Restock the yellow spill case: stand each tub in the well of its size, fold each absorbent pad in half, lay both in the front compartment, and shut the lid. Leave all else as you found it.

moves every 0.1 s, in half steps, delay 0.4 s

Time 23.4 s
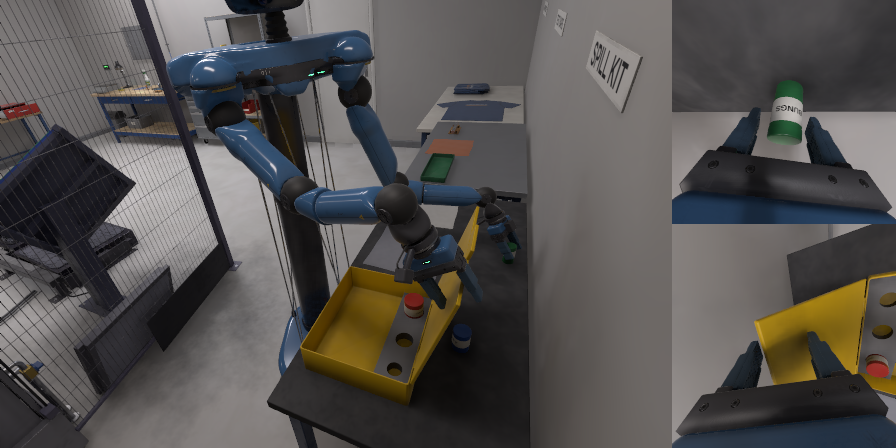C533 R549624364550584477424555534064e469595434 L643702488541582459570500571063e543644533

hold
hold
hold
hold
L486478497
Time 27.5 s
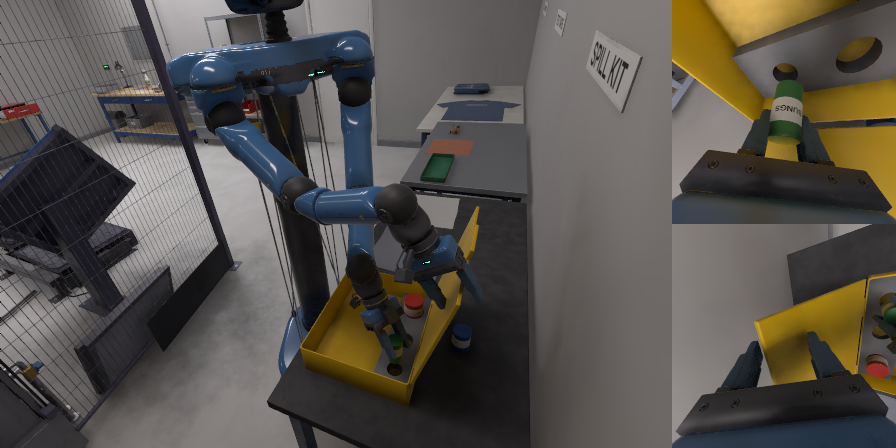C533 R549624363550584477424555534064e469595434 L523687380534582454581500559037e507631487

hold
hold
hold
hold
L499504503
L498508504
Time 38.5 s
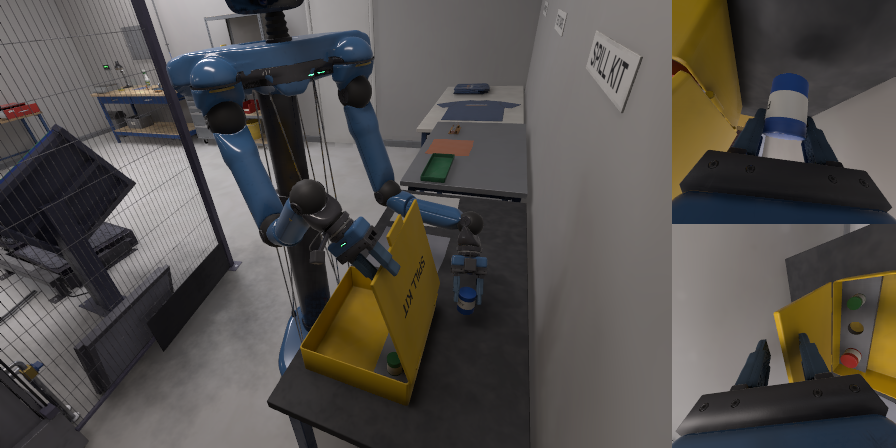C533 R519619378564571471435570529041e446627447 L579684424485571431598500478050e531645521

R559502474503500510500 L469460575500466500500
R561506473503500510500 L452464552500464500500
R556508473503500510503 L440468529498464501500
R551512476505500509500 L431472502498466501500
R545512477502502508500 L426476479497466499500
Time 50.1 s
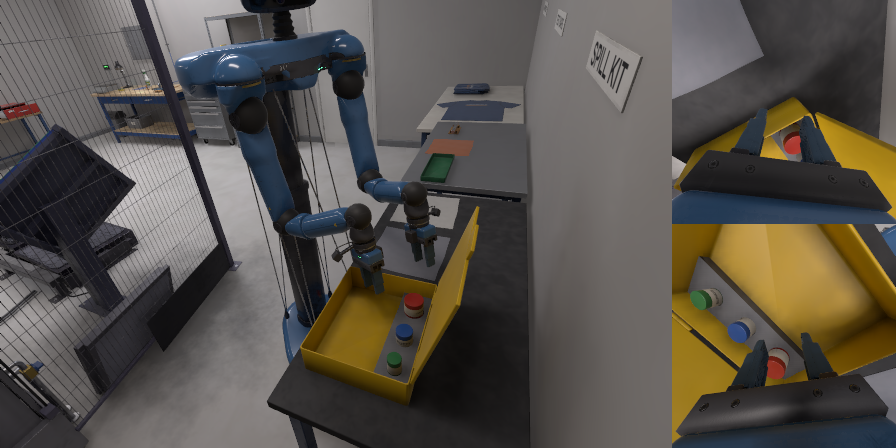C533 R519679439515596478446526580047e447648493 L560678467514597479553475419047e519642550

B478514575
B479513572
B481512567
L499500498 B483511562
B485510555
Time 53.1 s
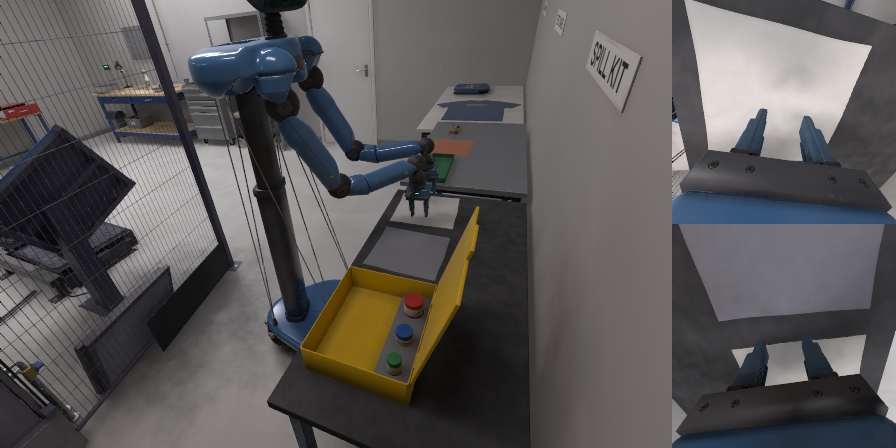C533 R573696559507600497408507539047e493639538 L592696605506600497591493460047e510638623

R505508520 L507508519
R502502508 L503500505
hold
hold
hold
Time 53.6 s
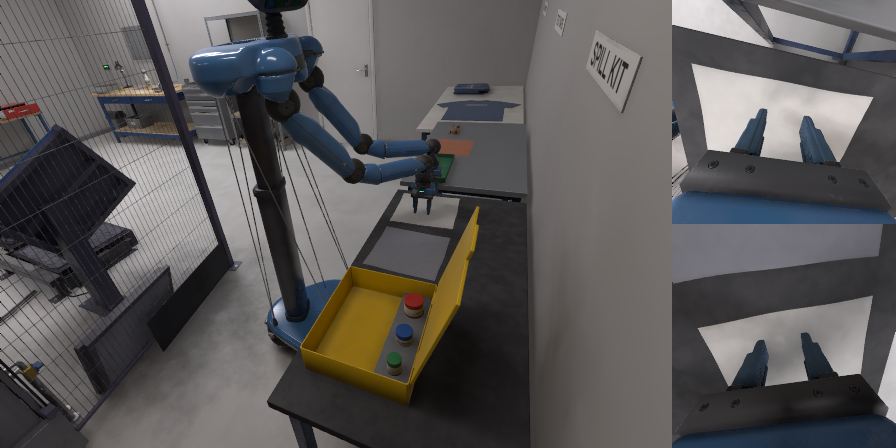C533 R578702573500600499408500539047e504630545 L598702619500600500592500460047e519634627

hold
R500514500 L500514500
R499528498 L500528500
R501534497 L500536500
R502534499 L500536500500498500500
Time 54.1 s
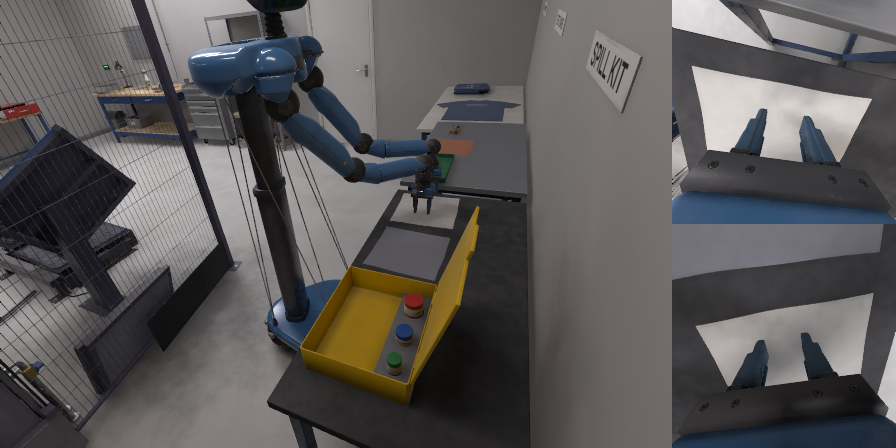C533 R578702573500600500408500539047e504630545 L598702619500600500592500460047e519634627

R500530500 L500530500
R500524500 L500522500
L500512500
R500502500
R498502501502500499497 L497502499500500500497
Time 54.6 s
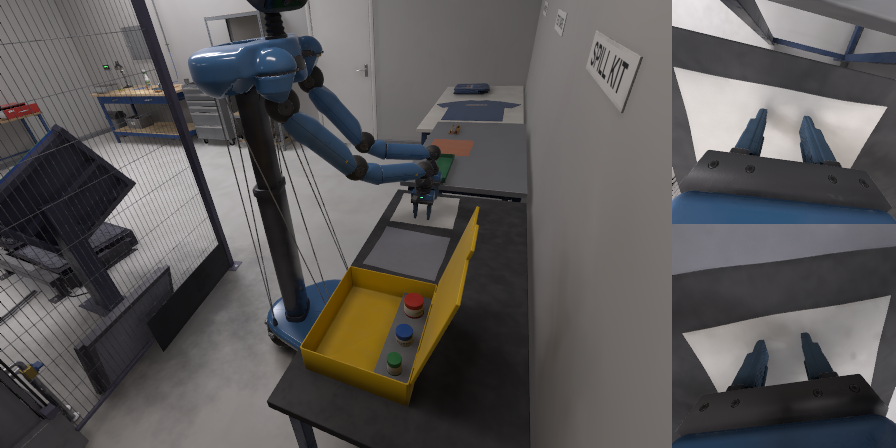C533 R578711573500600500408500539047e507628546 L598711619500600500592500461047e521632626

R500500500 L498502501500500500496
L498502501500500500509
R500500500500500500496
hold
hold
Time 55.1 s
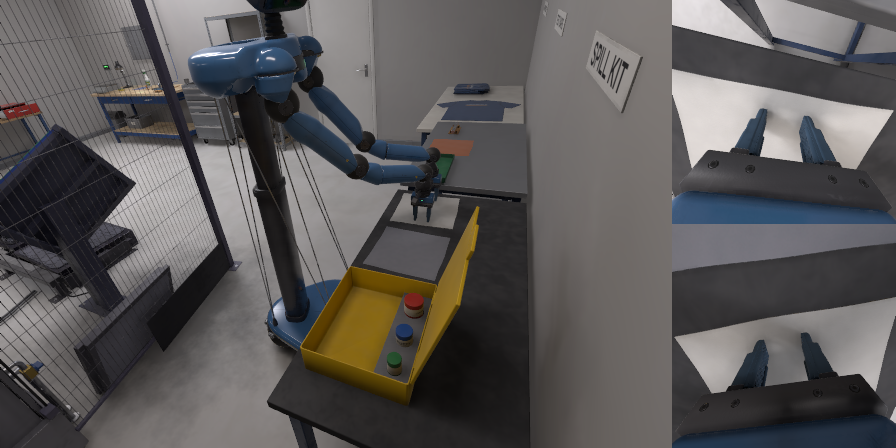C533 R578712573500600500408500539047e507628546 L598712619500600500592500461043e521632626

hold
hold
R500504500498500501503 L500504500
R500506500 L500506500
R500506500 L500508500
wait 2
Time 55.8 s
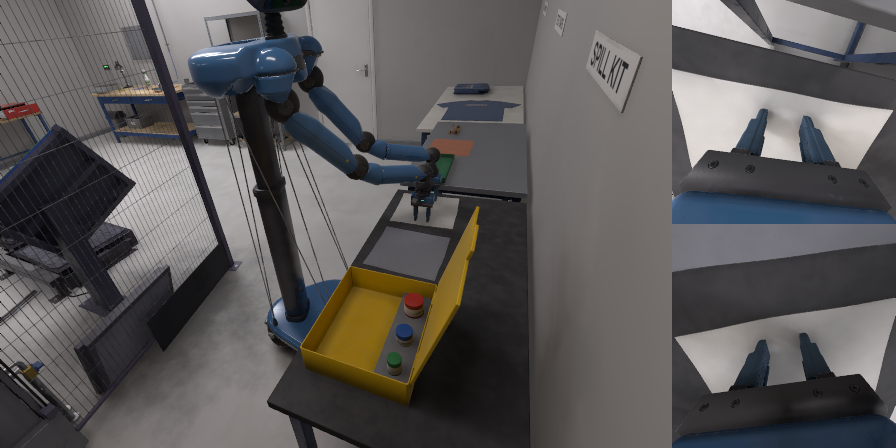C533 R578712573500600500408500539043e508627546 L598712619500600500592500461045e521632626

hold
hold
R499506498500500500490 L501506502500500500490
R498506497500500500490 L501506502500500500490
R498506497500500500490 L501506502500500500490
R501504497500500500490
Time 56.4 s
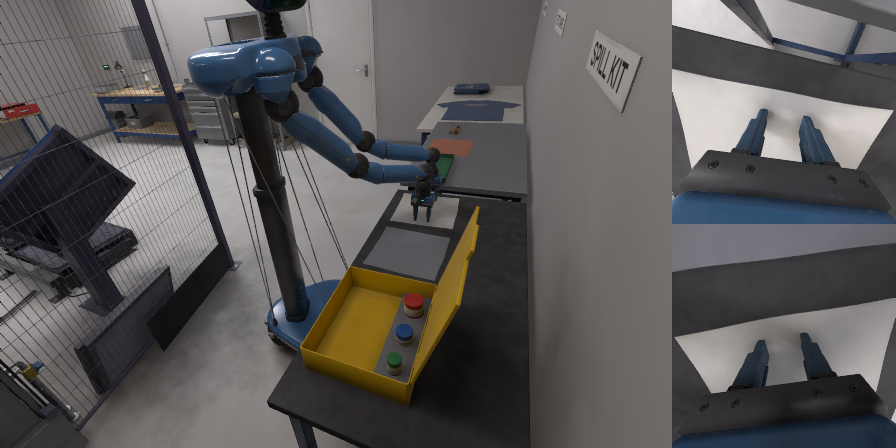C533 R578712573500600500408500539046e508627547 L598712619500600500592500461045e522631626

R501506497500500500490
R501506497500500500490 L501506502500500500490
R499504498500500500490 L501506502500500500490
R499506498498500501490 L501506502500500500490
R501506497498500501490
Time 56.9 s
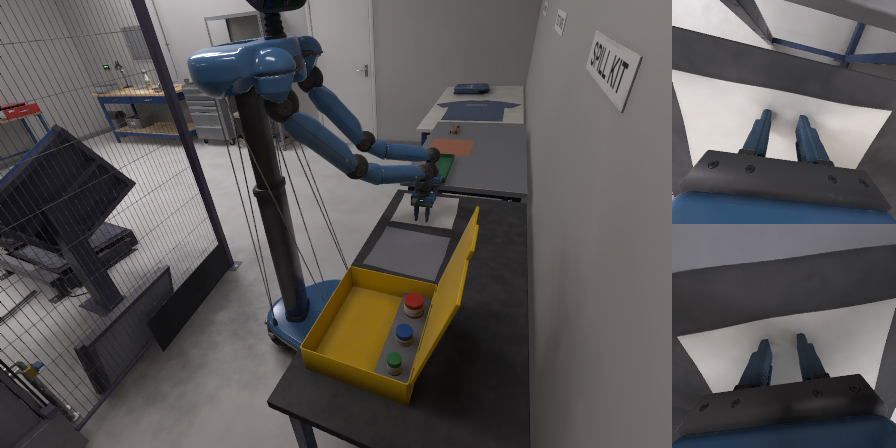C533 R578712573500600500408500539033e507627546 L598712619500600500592500461036e522632626

R502504499500500500491 L501504502500500500490
R500498500500500500493 L500498500500500500490
R501488502 L499490498500500500490
R501478502 L499478498500500500490
R500472500 L499472498500500500490
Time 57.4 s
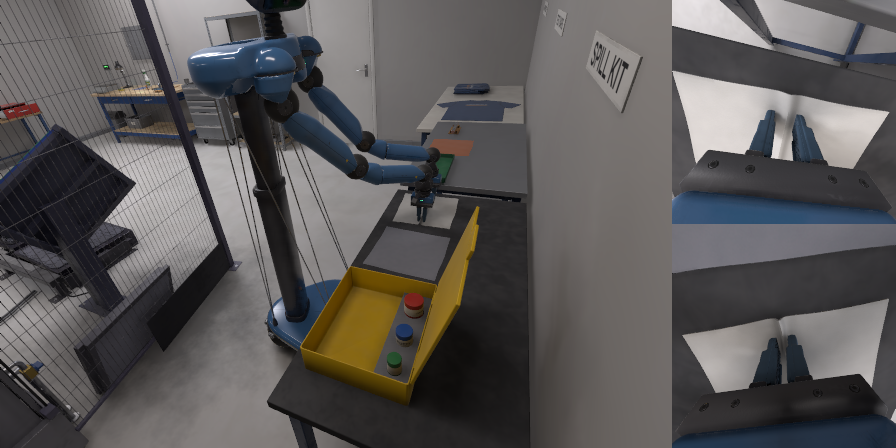C533 R578712573500600500408500539007e507627546 L598712619500600500592500461026e521632626

R497482499 L500480500500500500492
L500492500500502500494
hold
R501500502 L500500500
hold
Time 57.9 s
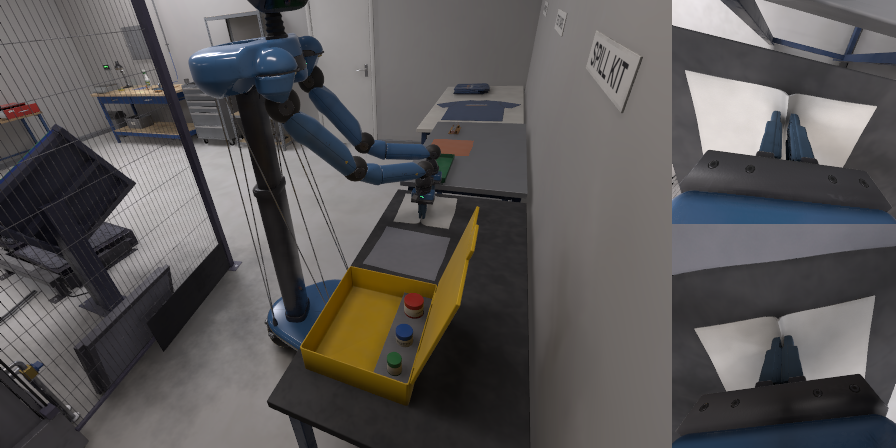C533 R578707573500600500408500539004e505629546 L598707619500600500592500461006e520633627

R500498500
hold
hold
hold
hold
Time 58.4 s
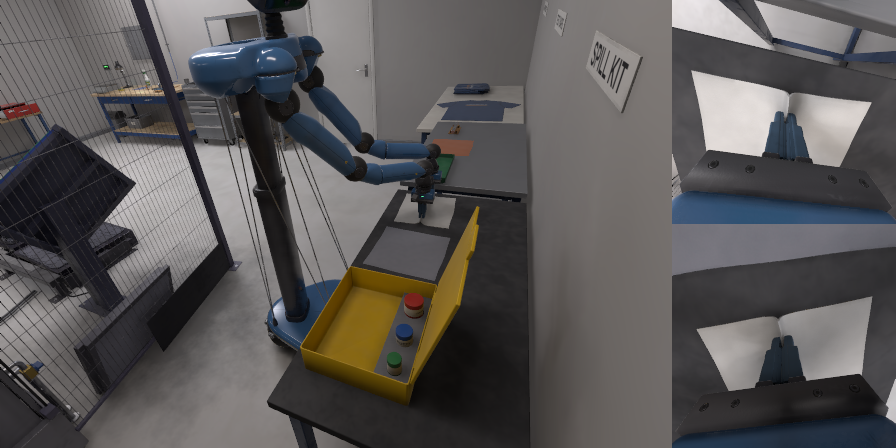C533 R578707573500600500408500539004e505629546 L598707619500600500592500460004e520633627

R508478498496500493500 L508478498496498493500
R516452492493500485500 L516452492493498485500
R526428489491500477500 L526428489491500477500
R535414484488500472500 L536412483488500472500
R544414480486500469500 L542414481486500469500
R548426478486500469500 L549426480487500468500
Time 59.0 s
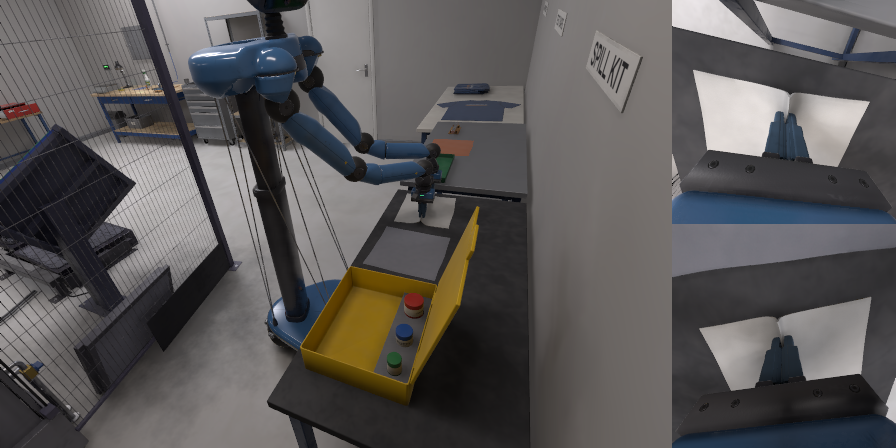C533 R580704572504600498408504539004e503631545 L599704618504600498592496461004e517635627

R545438482486500469500 L544440480486500469500
R531452486486502469500 L531452486486500469500
R496484500490502476500 L497482502490500476500
R459514518493500485500 L461514517493500485500
R439536527495500491500 L440538525497500490500
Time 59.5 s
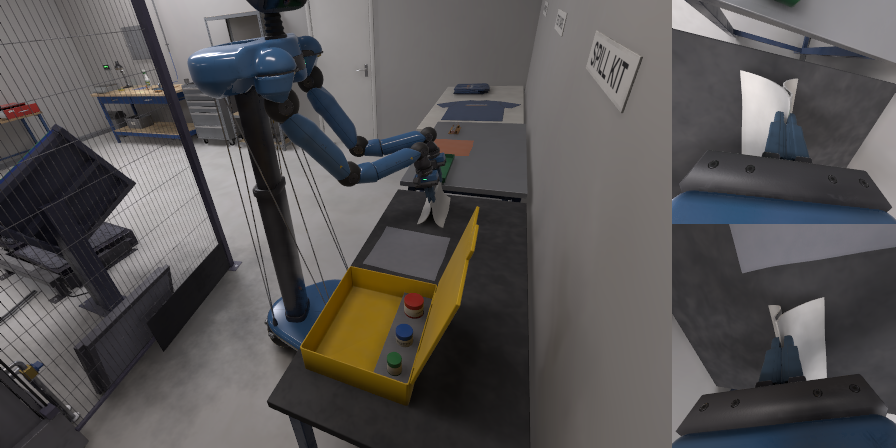C533 R590682568531594487413533537004e499634545 L610682614531594487587467463004e513638628

R435546528497500495500 L435548528497500495500
R435554528 L435554528
R439556527 L438556528
R438556526 L438556526
R438556526 L438556526
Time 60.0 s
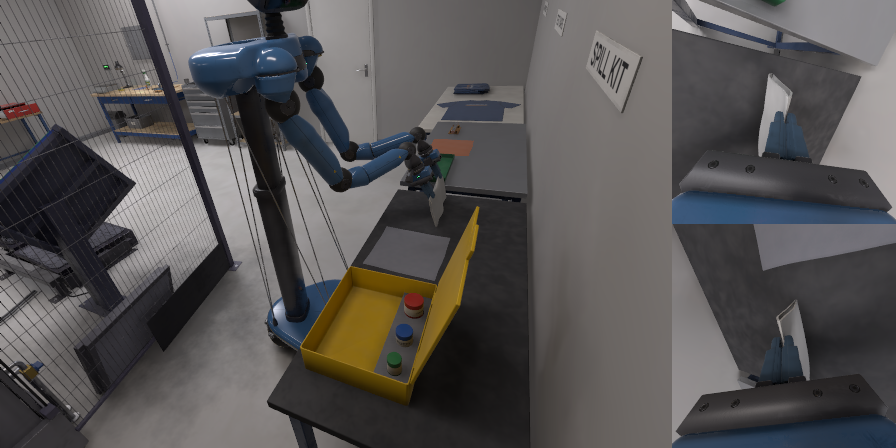C533 R584684571545587480420549534004e486641544 L603684616546587481580451466004e496645631

R437556527 L437554527
R438554526 L437552527
R449544524 L448544522
R464532517500500500522 L465532516502500499522
R482516509 L484518508
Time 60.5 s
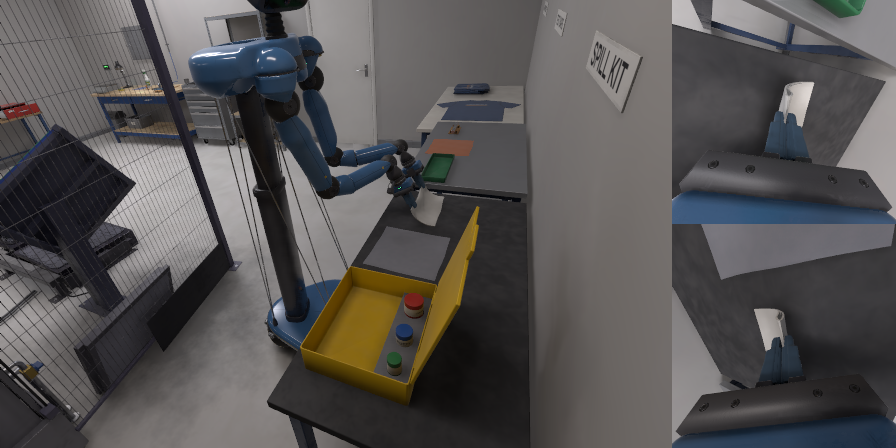C533 R567699578545587480420550534004e474645542 L586699624546587480580450466004e478649632

L494508501500500500500
hold
R499500498
hold
R498496501 L498494501
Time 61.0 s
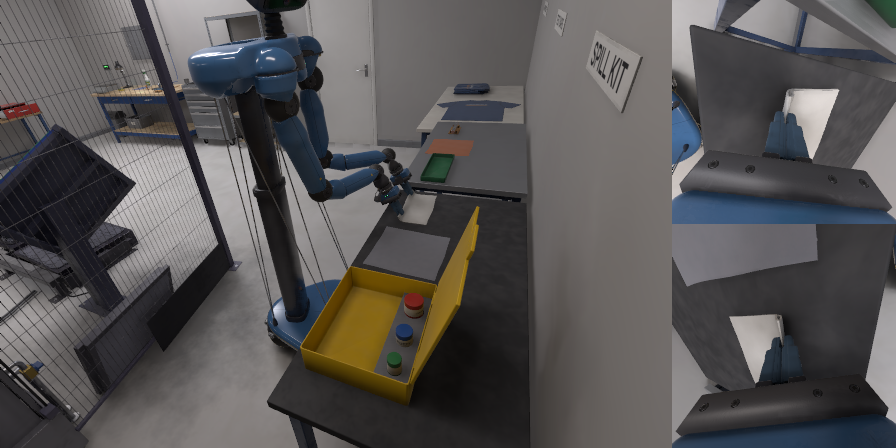C533 R556708582546587480421550534012e470646542 L576708628546587481580450466009e470650632

R490480506503500505500 L490480506501500506500
R482464509506500510509 L482464509505500511509
R490452503510500520500 L492452502510500520500
R506448494512500528519 L506448494512500528519
R519454481511500530500 L519454481513500532500
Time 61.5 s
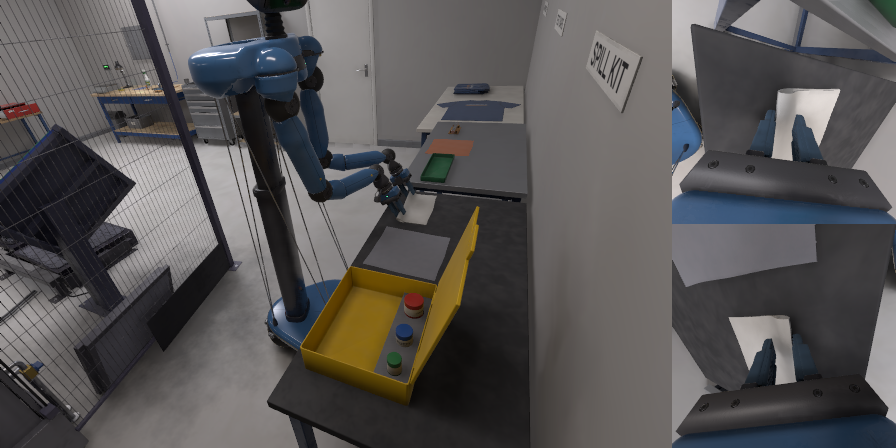C533 R556707582545587480420549534026e470647541 L576707628546587480580450466026e469650632

R521464466511500530520 L521464466513500529500
R511478442509500523500 L513478441509502523500
R496492420506502513500 L500492418507502515500
R484502412504504507500 L489500408505502509500
R480506409503504505500 L482504408503502505500
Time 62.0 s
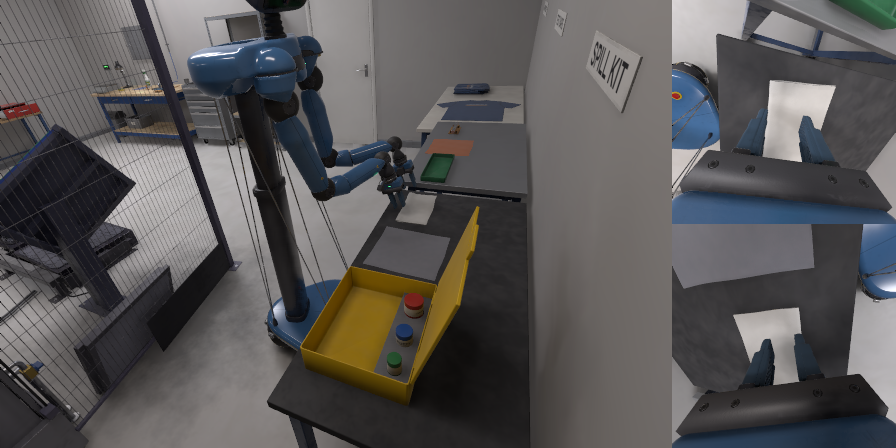C533 R556695581525596489412527538044e477645542 L576695627525596489589472463045e484648632

R478510410503502505500 L483508410501504506500
R482512413501502506500 L485512411501504506500
R484512412501502506500 L487512410501502506500
R482512413501502506500 L487512410501502506500
R482512413501502506500 L485510411501502506500
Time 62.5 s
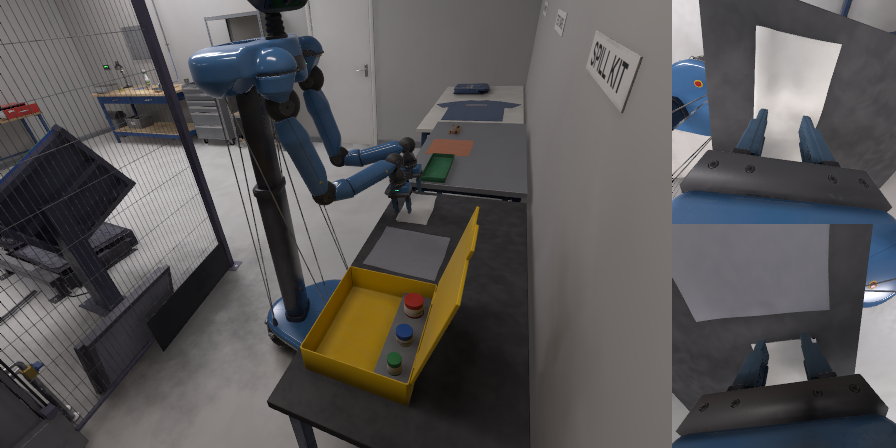C533 R554694558514599494410515541046e471647532 L575694604514599495590485460045e490647625

R481510411501502506500 L483508410500502504500
R479510412501504506500 L483510410500502504500
R479512412 L484510412501502506500
R482512413500502504500 L485510411501504506500
R482510413501502506500 L485510411503504505500
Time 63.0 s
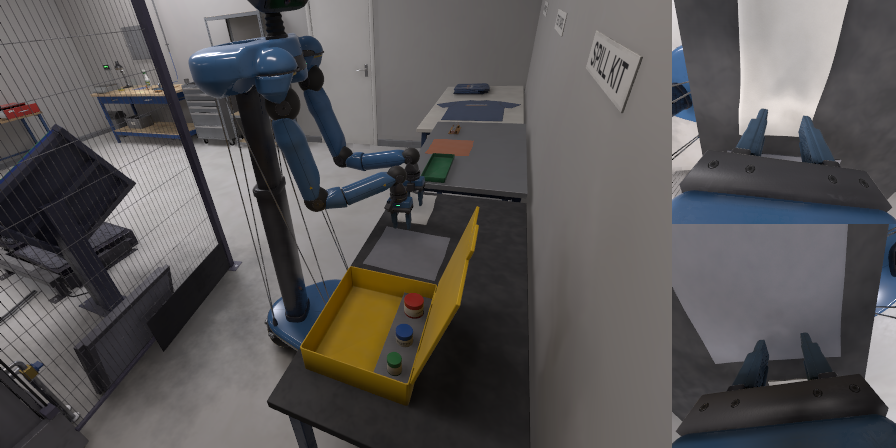C533 R550697534508600497410509543046e466649526 L571697579508600497590491457045e496644616

R482510413501502506500 L485510411503502505500
R481510415501502506500 L486508415501502506500
R486508434500502504500 L489506432500502504500
R490504457499502503500 L492504456
R495502477 L495502477
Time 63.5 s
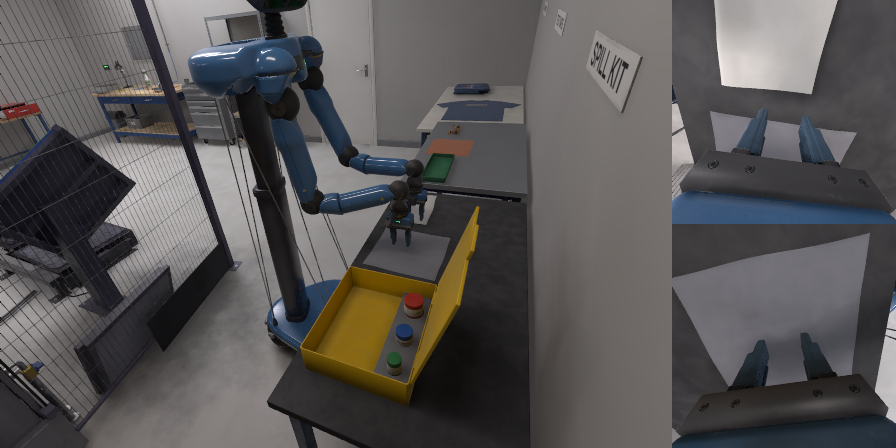C533 R544700510503600499411503545046e464649523 L567701554503600499589497455045e503637602

R498500492500500500500 L498500492498500501500
hold
hold
hold
hold
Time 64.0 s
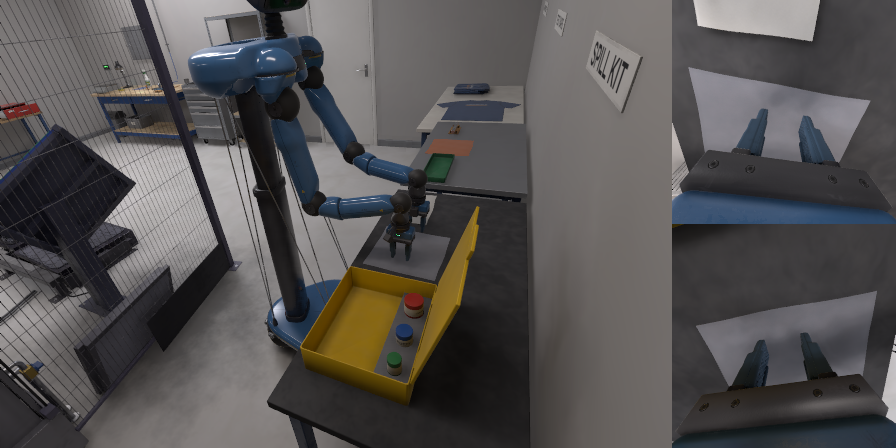C533 R542702496500600500411500546046e466649521 L565702540500600500589500454045e507632594

R498520501 L498520501
R498542501 L497542502
R499546503 L497546502
R501538502500500500460 L498538501500500500460
R500524500500500500460 L500522500500500500460
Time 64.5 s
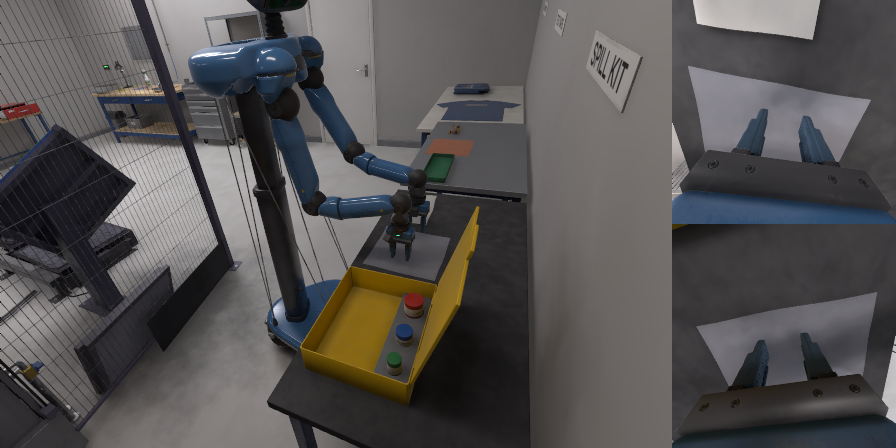C533 R542703496501600500411500546046e465649521 L565703540500600499589500454045e507632595

R500510500500500500460 L500510500500500500460
hold
L498504501500500500490
R500504500500500500490 L500506500500500500490
R500504500500500500491 L501506502500500500495
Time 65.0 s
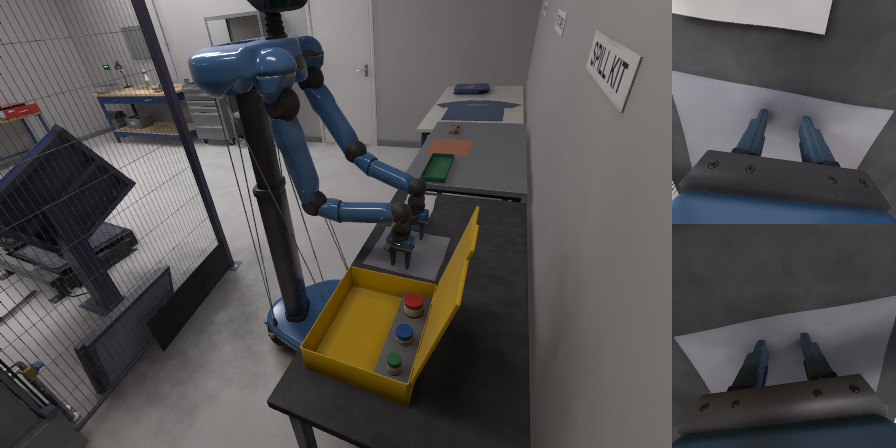C533 R541712497500600500411500546046e466649521 L564712541500600500589500454043e509630593

R499504498501500502490 L499504503501500502492
R499504498501500502490 L498504504501500502490
R500504500500500500490 L499506503500500500490
L498504501502500499495
R497498499500500500494 L498498501
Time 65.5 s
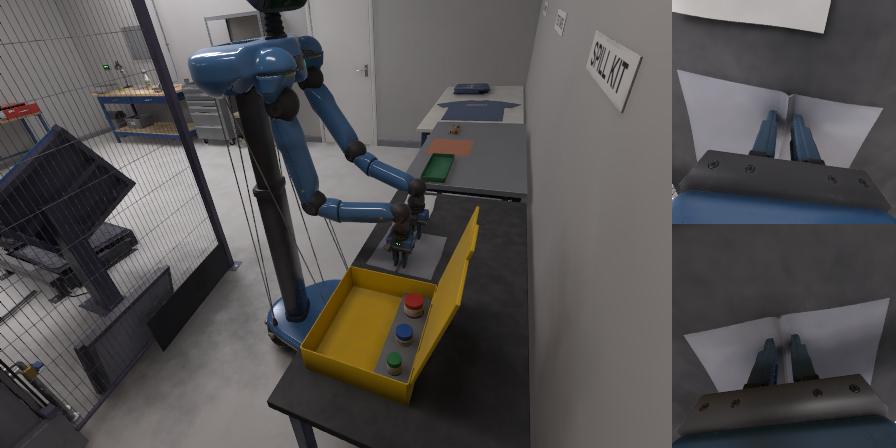C533 R541712497500600500411500546022e466649521 L565712541500600499589499454025e509630593

R497488499500500500494 L498488501501500502494
R500478500500500500494 L500478500500500500495
R501472502 L500472500
R498480501 L498480501
hold
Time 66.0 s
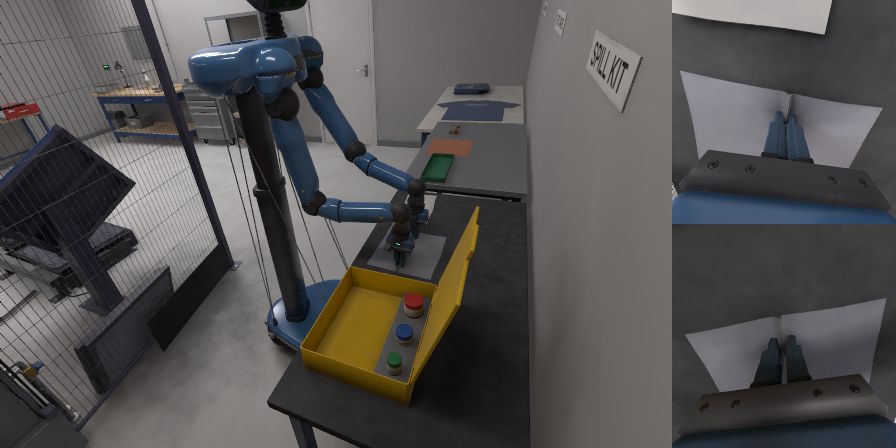C533 R541712497500600500411500546012e465649521 L564711541500600500589500454003e508631593

R500498500
hold
hold
R500500500
hold
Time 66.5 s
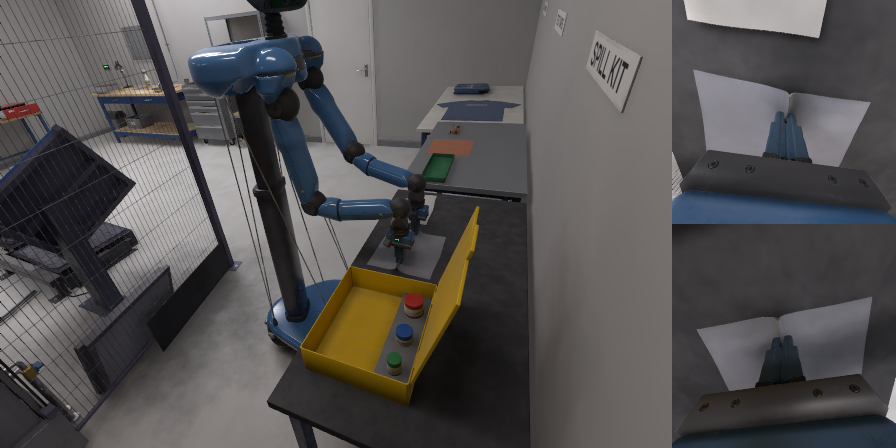C533 R541707497500600500411500546004e465649521 L564707541500600500589500454003e507632594

hold
hold
R507478496496500493500 L508478498496498493500
R515452491492500486500 L516452492492498486500
R525428487488500479500 L525428487489500478500
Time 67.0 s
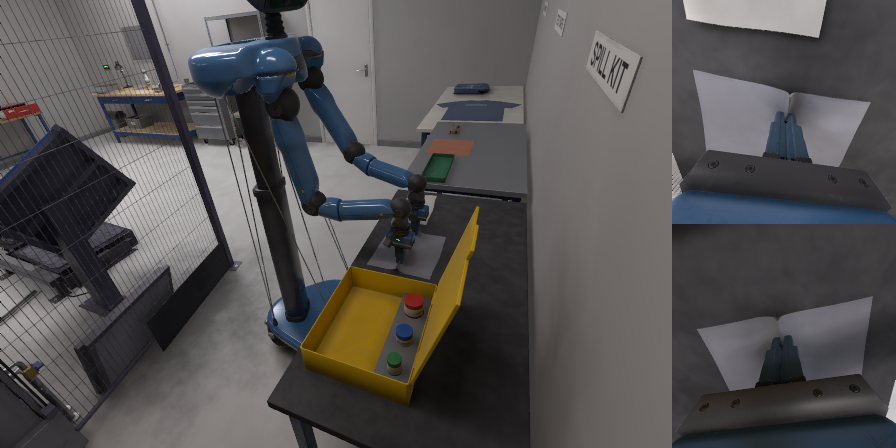C533 R541707497500600500411500546004e465649521 L564707541500600500589500454003e507631594

R536414483486500473500 L535414484486500473500
R543414479484500470500 L541416480484500470500
R545424475483500468500 L547426476483500468500
R542438477483500468500 L544436476483500468500
R530452484484500470500 L532450483486500469500
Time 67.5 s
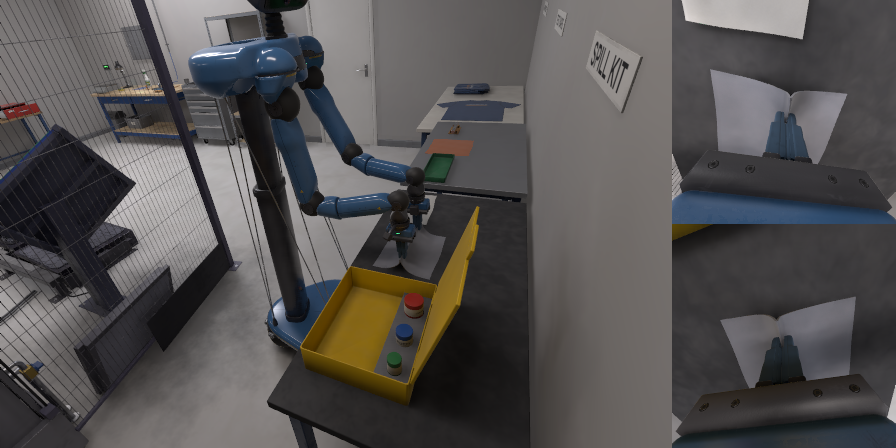C533 R546695494512599493412514545004e463649522 L569695539512599494588486455003e503635598

R495482503489500478500 L497482502488500477500
R460514519493500485500 L460516519491500485500
R442538531495500491500 L442538531495500489500
R436548534497500495500 L436546534
R438552533 L437552531499500498500
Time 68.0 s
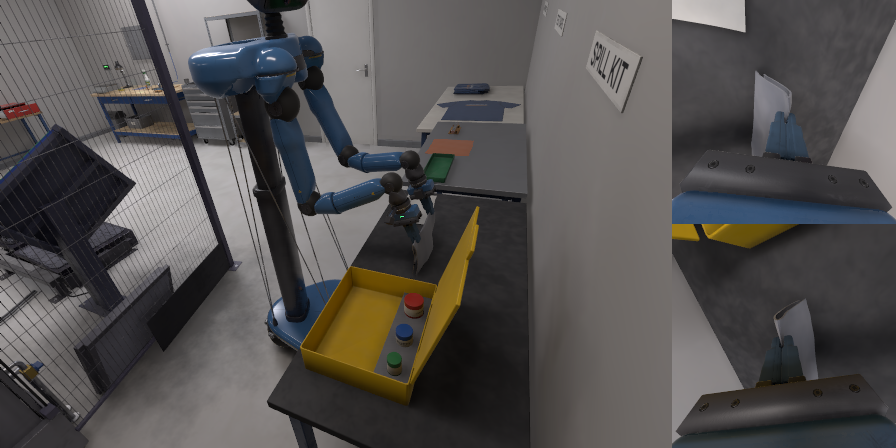C533 R556678489539590479420544541004e457650523 L579678534539590480580456459003e498639602

R442554531 L440556532
R442556531 L442558531
R440556532 L442558531
R437556531 L440556532
R440554532 L440552532
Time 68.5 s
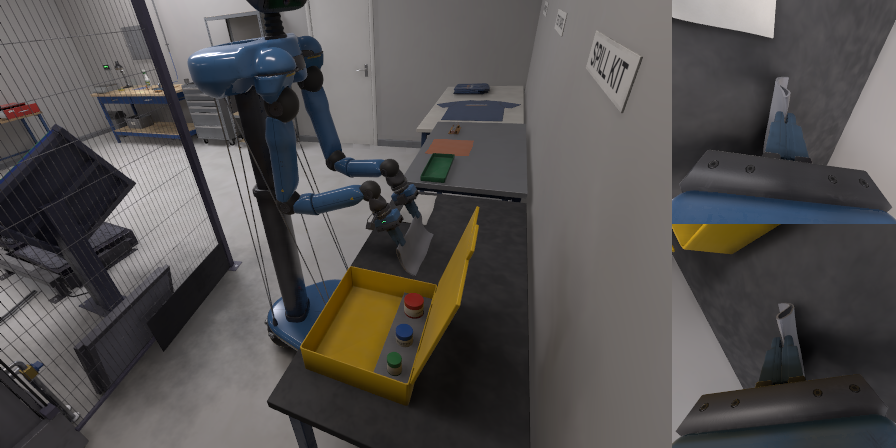C533 R540690498544587477423550540004e435648529 L563690542545587477577450461003e482647615

R450544526 L450542526
R465532519500500500522 L464532517500500500523
R482518509 L483518510
hold
hold
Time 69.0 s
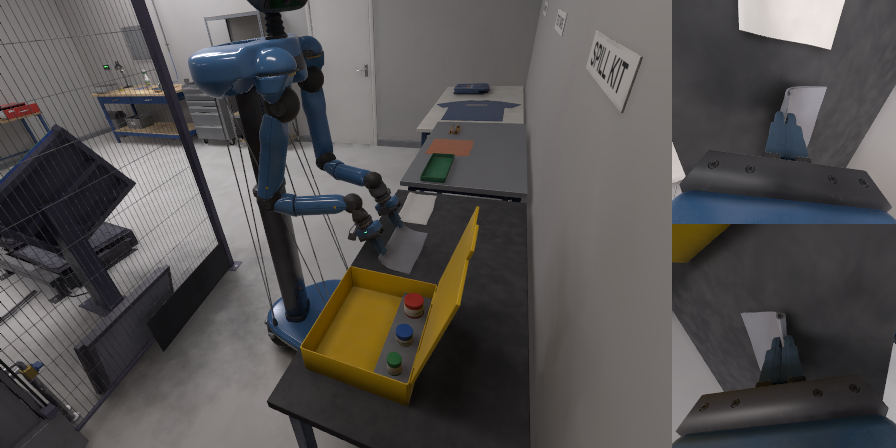C533 R524705506544587477423550540004e418644529 L547705550544587478577450461003e471650627

hold
hold
R497496502 L496496500
R488480507503500505500 L487480506503500505500
R483460510507500512510 L482462509506500513510
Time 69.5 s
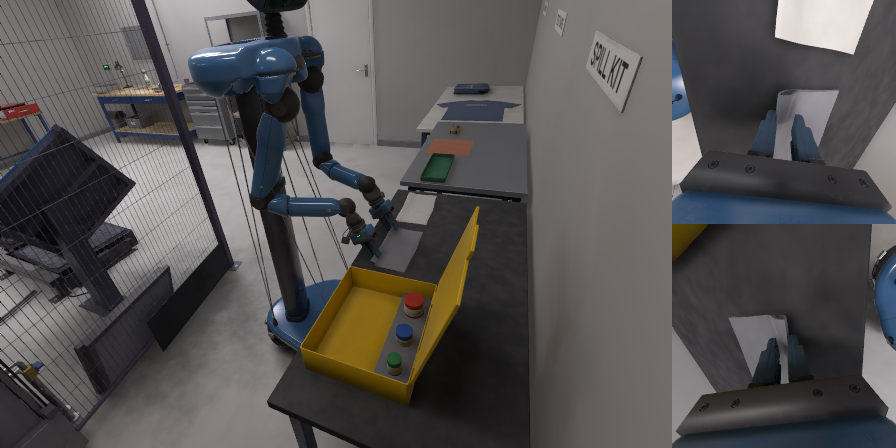C533 R520708507544587477423550540026e416643528 L543708552544587478577450461026e469650629

R495450503511500522500 L495450503510500520500
R512448497514500527520 L512446497514500527520
R527456502516500530500 L527454502516500530500
R538466517516498530500 L536464518516500530500
R542480547512498523500 L541482548512500523500
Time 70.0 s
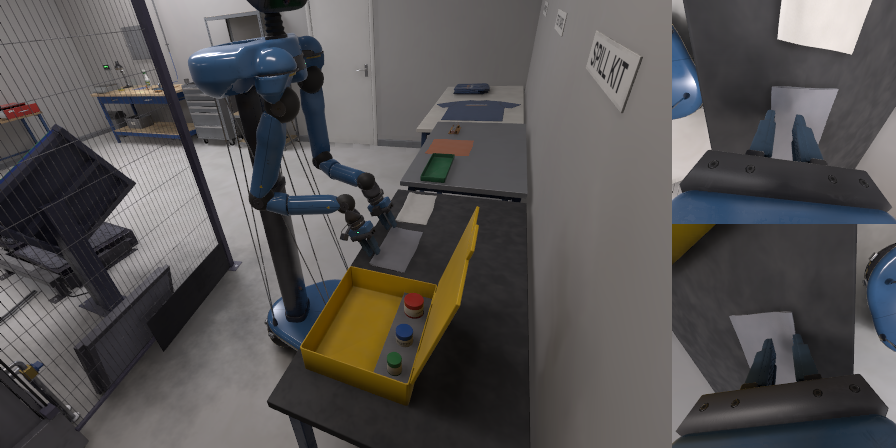C533 R518702509539590480420543542026e417643529 L540702553539590480580456459026e470650627

R543494575506498513500 L538496575506498513500
R537504588502498508500 L532506591504496507500
R534508591504498507500 L529508595503496505500
R534512591504498507500 L530512592504498507500
R538514589504498507500 L533512590504498507500
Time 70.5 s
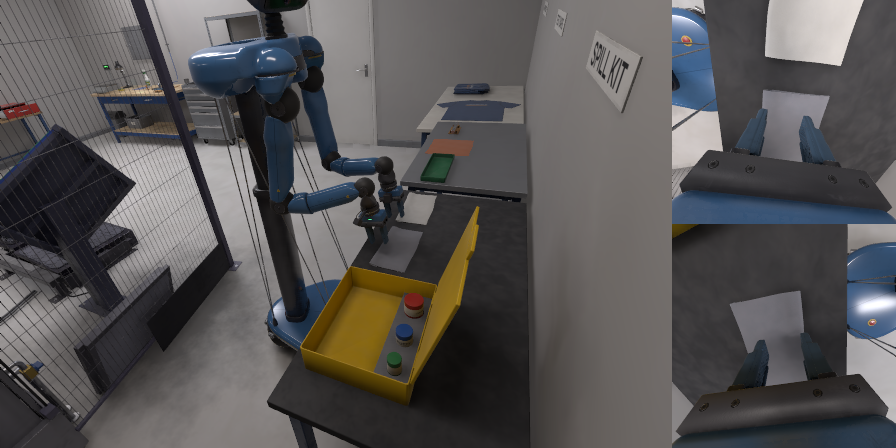C533 R526693515516598492412518544046e439649525 L549693560516598491588482456046e481648620

R540514588504496507500 L533514590504498507500
R538514589506496506500 L533514590505498504500
R536512590506498506500 L532512591505498504500
R534510591503498505500 L530510592504496507500
R534510591503498505500 L530512592504496507500
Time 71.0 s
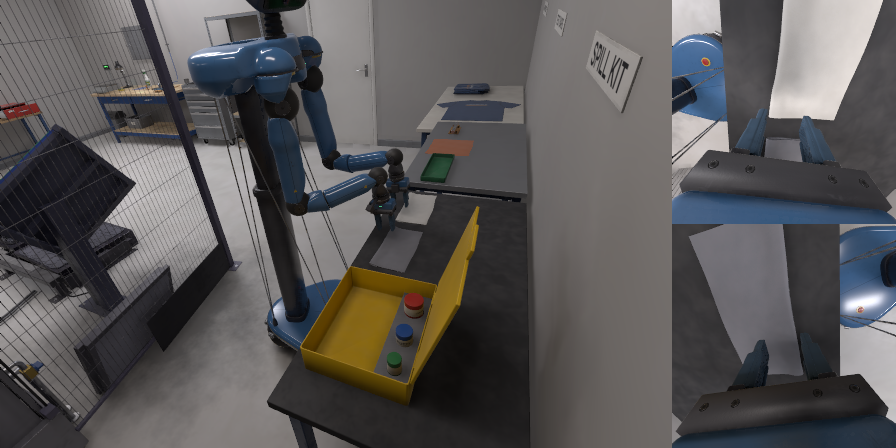C533 R536696540510599494410512543046e455650526 L557696586510599494590488458046e481649625

R536512590506498506500 L532512591505498504500
R537512588506498506500 L532512591505498504500
R535512584503498505500 L531510586503498505500
R527508568503498505500 L524508567503498505500
R519504547 L517506548
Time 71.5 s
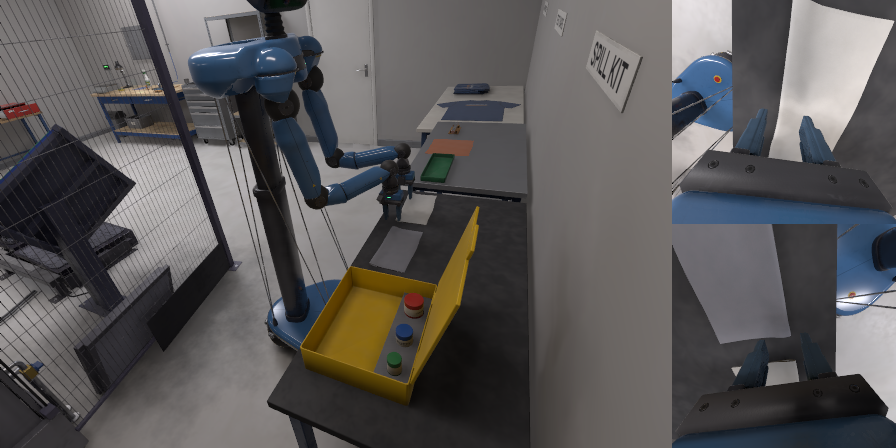C533 R545700565504600497409505541046e472647535 L566700611504600497591495460046e486648628

R509502523 L508502525503500501500
R502500508 L502498508
hold
hold
L500500500
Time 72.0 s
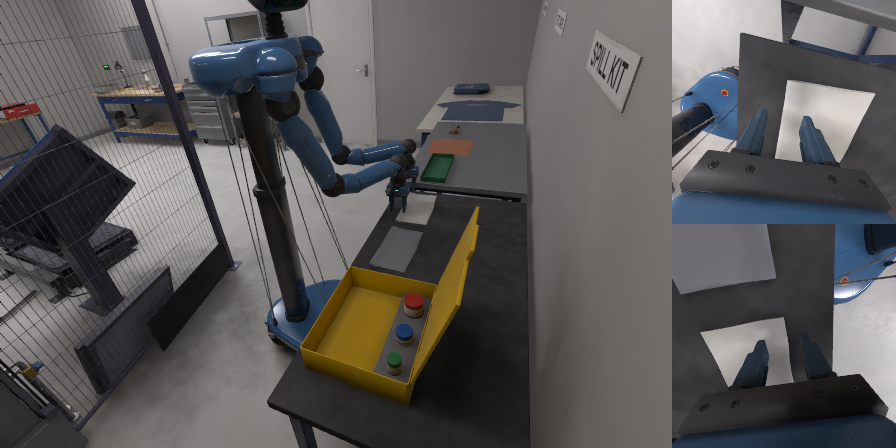C533 R553702583500600499408500540046e484642544 L572702629500600499592500461046e492646631

R500500500
R500504500500500500495 L500504500500500500495
R500520500498500497500 L502520499498500497500
R501536497498500492494 L503538498497500490494
R501540497498500492500 L502542499497500490500
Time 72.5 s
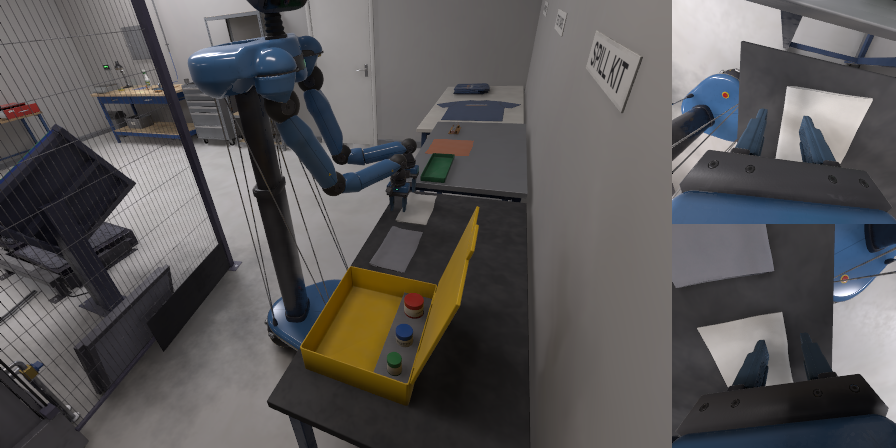C533 R553702584500600500408500540046e484642544 L573702630500600500592500460046e493646631

R500536500497500495491 L501536497
R500524500 L500522500499500498491
R500510500501500497491 L502510499499500498482
R503504498501500497500 L503504498499500498500
R505504497499500498491 L503504498499500498491
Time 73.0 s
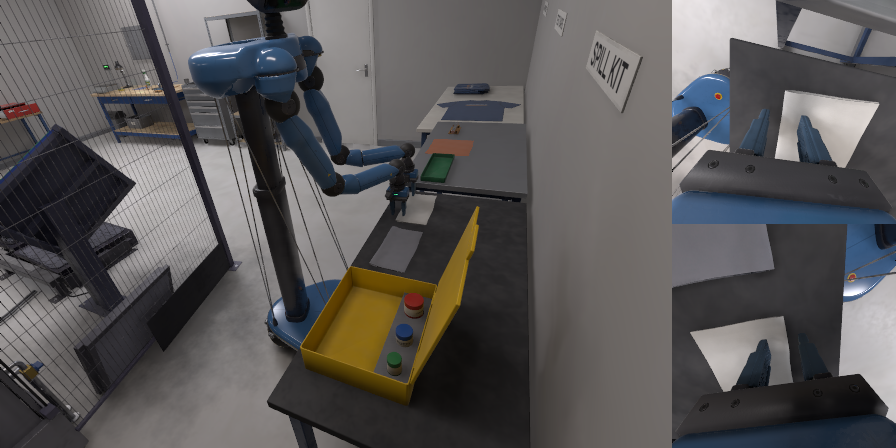C533 R553710583504600498408505540033e483642544 L573710629505600498592495461040e490647631

R509502495498500497500 L507504496498500497500
R507504496497500495493 L510504497497500495493
R510504497496500493493 L513504494498500492493
R510504494495500491500 L511504495497500490495
R512502493493500485500 L513504494492500484500
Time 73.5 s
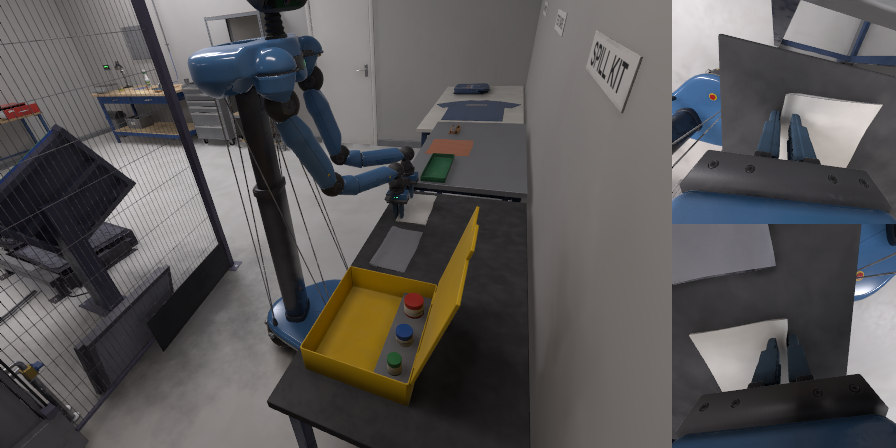C533 R555712583507600497409508540013e483642544 L574712629507600497592492461014e490647632

R512502493490500480500 L513502494490500480500
R510502497493500485500 L510502497493500485500
hold
R507496496 L507496496
R509488495 L510490497
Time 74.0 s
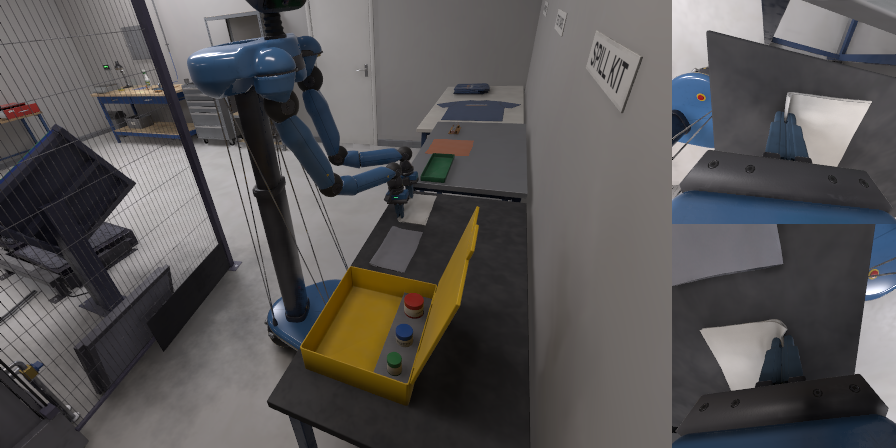C533 R556712582517598492410519539004e479643544 L576712628517598492590481461003e486648632

R509478495 L511478495
R508472498 L507472496
R503482498 L503480498
hold
hold
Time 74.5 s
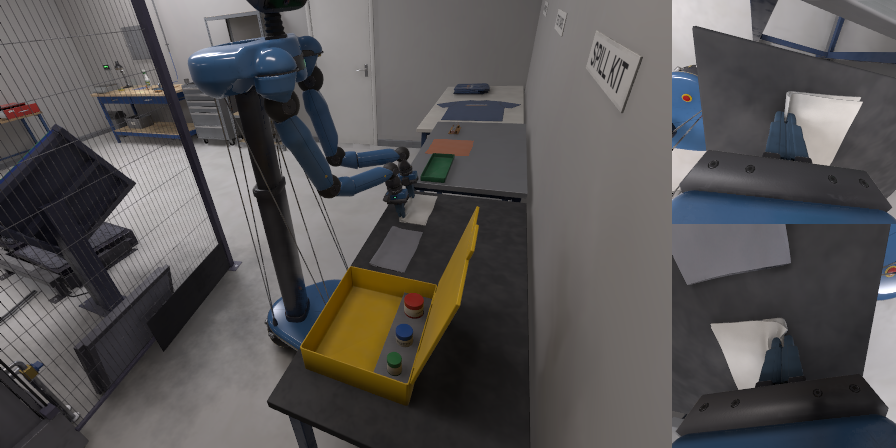C533 R558710581522597490411524539004e479644543 L578710627522597491589477462003e486648632

R500500500
R502496499 L502496499
R511480495 L511480495499500498500
R521460492499500498500 L520460490
R531436486 L531436486499500498500
